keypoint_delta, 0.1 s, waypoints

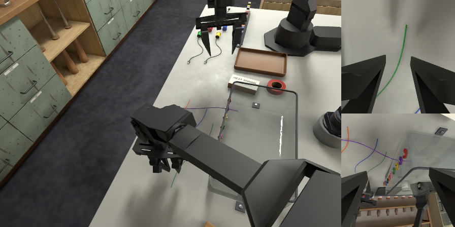R 128 405 550, 3 73 -68, 100 -4 -1, 66. L -34 522 218, 21 97 -13, -93 24 27, 27. Camera 561, -6 79 61, 100 8 0

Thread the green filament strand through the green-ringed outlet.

R500500501501500499501498498 L515488487461500512471512506
